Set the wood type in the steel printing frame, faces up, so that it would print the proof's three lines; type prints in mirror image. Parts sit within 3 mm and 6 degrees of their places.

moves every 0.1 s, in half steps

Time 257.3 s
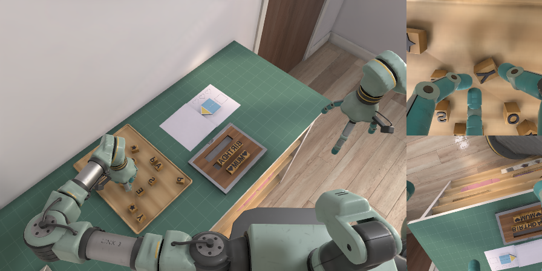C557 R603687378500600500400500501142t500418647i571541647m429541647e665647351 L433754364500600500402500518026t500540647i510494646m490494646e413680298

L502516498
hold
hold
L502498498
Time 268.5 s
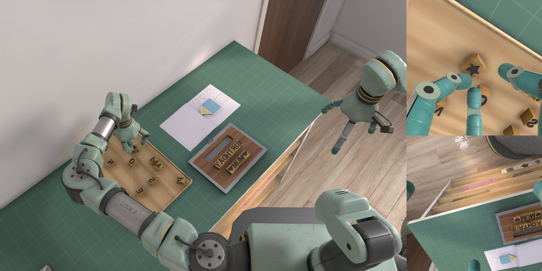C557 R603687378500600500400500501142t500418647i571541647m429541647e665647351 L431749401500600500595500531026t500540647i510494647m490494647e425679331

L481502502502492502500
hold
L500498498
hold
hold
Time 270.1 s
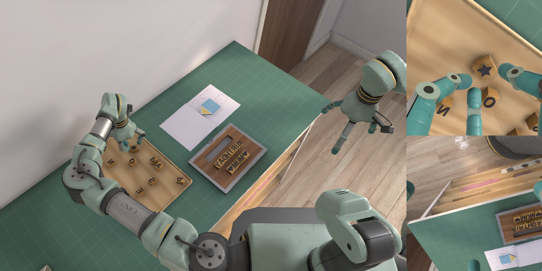C557 R603687378500600500400500501142t500418647i571541647m429541647e665647351 L429749401499600500594501534026t500540647i510494647m490494647e425680331

L503520496500498498500
L503528495
L503528496
L502522498
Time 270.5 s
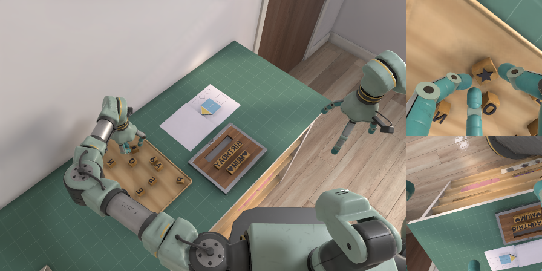C557 R603687378500600500400500501142t500418647i571541647m429541647e665647351 L429754401500600500594500535026t500540647i510494647m490494647e425682331

L502516498
hold
hold
hold
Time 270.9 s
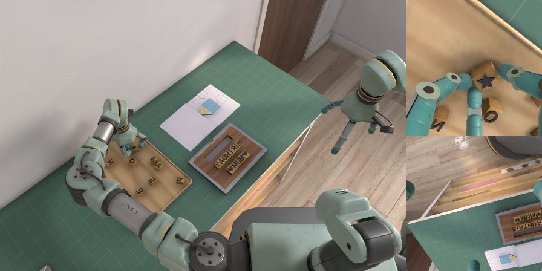C557 R603687378500600500400500501142t500418647i571541647m429541647e665647351 L429756401500600500594500535026t500540647i510494647m490494647e426683332

hold
Lt500494500i497502500m503502500
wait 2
Lt500495500i497502499m503502499
Lt500493499i497503498m504503498
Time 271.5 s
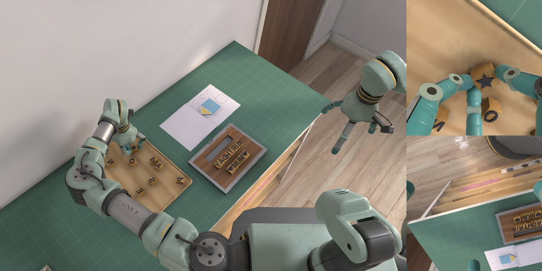C557 R603687378500600500400500501142t500418647i571541647m429541647e665647351 L429756401500600500594500535021t500536647i508495647m492495647e426683331

Lt500491498i496504497m505504497
Lt500490498i496505497
Li495506497m504505497
Lt500490497i495506496m504506496
hold
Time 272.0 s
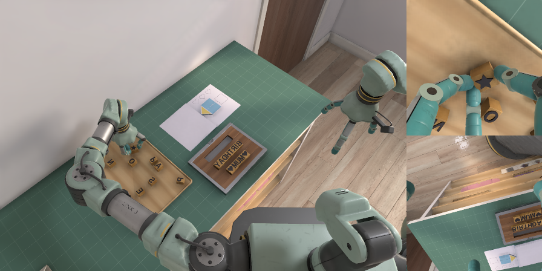C557 R603687378500600500400500501142t500418647i571541647m429541647e665647351 L429756401500600500594500535019t500534647i507495647m493495647e426683331

hold
L502486498
L502474498
L502460498
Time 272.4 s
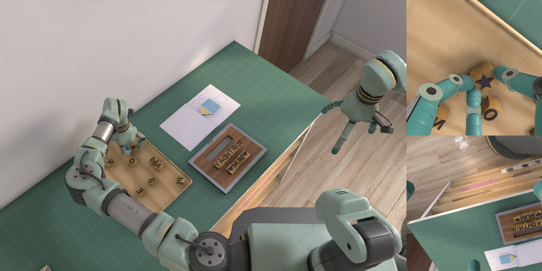C557 R603687378500600500400500501142t500418647i571541647m429541647e665647351 L429755401500600500594500535019t500534647i507495647m493495646e425682331

L505454497
L515452497500494502500
L533456501500484502500
L562466505502464502500
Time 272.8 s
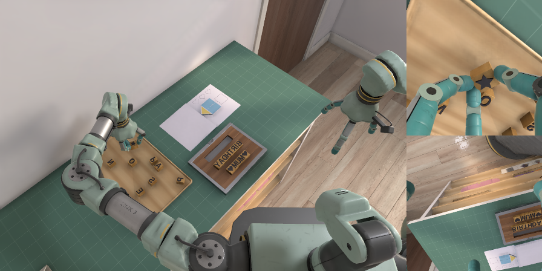C557 R603687378500600500400500501142t500418647i571541647m429541647e665647351 L431748401500600500592500538019t500534647i507495646m493495646e425679331

L594480507502446500500
L627490510504426503500
L651496513504414503500
L665496514506404501500
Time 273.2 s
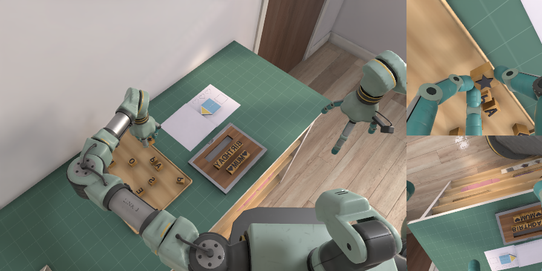C557 R603687378500600500400500501142t500418647i571541647m429541647e665647351 L450745404498600502571500570019t500534647i507495646m493495646e428680336

L669496515508402502500
L669496515508400500500
L669498515508400500500
L669500513509400498500
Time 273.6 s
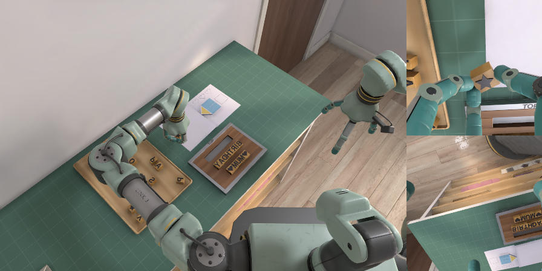C557 R603687378500600500400500501142t500418647i571541647m429541647e665647351 L478745407495600504521497598019t500534647i507495646m493495646e439684348

L669502513509400498500
L665504514511402498500
L659506513511404498500
L643508511511414498500e616520561
